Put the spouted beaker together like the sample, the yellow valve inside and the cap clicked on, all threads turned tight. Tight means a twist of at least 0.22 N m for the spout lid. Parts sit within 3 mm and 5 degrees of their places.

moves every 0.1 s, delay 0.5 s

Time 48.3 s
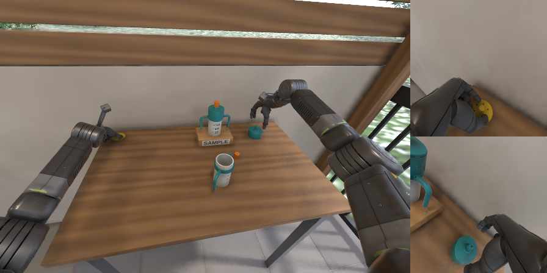C539 R568597407500600500470500596080t515499625i523594625m506594625r490540566l478539560e592562309 L404613392531574559588500453015t516474625i515431625m506457574r490460566l478461560e412585272

Lt499497498i501508498m500500499r500500498l501500499
Lt499495498i501509497m500500497r500500497l501500497
L499496498t500492498i501508498
L501490498t500493498m500500497r500500497l501500497
L505481496501502500500t500494499i501505499m500500497r500500497
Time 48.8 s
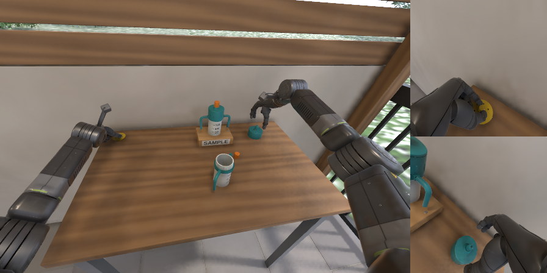C539 R568597407500600500470500596080t515499625i523594625m506594625r490540566l478539560e592562309 L404613392531574559588500453004t516467624i516440626m506457574r490460566l478461560e412585272

L511473494501504500500t500496499i501504499m500500497r500500497l500500498
L519467489500506500500m500500497r500499498l500499498
L527464486500508500500
L535464483500511500500l500499500e491499495
L539468481500513499500e491499495
L543471479500513499500
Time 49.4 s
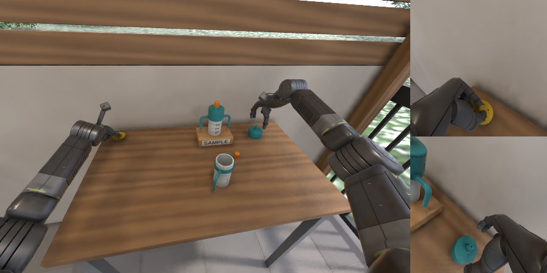C539 R568597407500600500470500596080t515499625i523594625m506594625r490540566l478539560e592562309 L405609391532574559588500452002t516467624i516442626m506456570r490460562l479461556e411585271

L546475477500513500500t501494498i500505498
L548479476500513500500t501493498i500507498r499499499l500500499
L548482476500514500500t501492498i501507498m500499499
L550484476500514499500i501508498m500499498r500499498l500500498
L550485476500514499500r500499498
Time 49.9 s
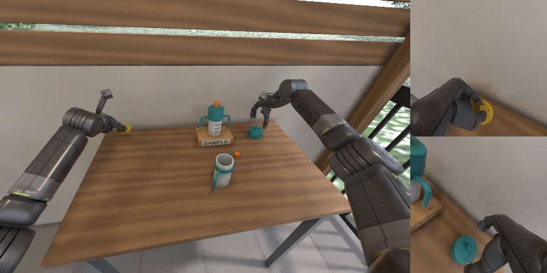C539 R568597407500600500470500596080t515499625i523594625m506594625r490540566l478539560e592562309 L421593384541574553579500439003t516467624i516442626m506456567r491459560l479460555e407585269

L550486476500513500500t501494499i501507498e506500504
L550486476500513500500t501495499i501506498e507498505
L550486476500513500500i501504498m500500501r500501501l501500501
L551487476499513499500t501496499m500501502r500501502
L551487476500513500500t500495499l500500502
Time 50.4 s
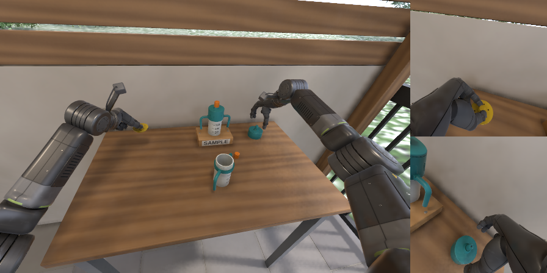C539 R568597407500600500470500596080t515499625i523594625m506594625r490540566l478539560e592562309 L444584372551574543564500423003t516467624i516442626m506455566r490458559l478459553e408588268

L551488476500513500500
L550488476500514500500
L550489476500514500500
L550491476500513500500
L551494475500513499500e520497509
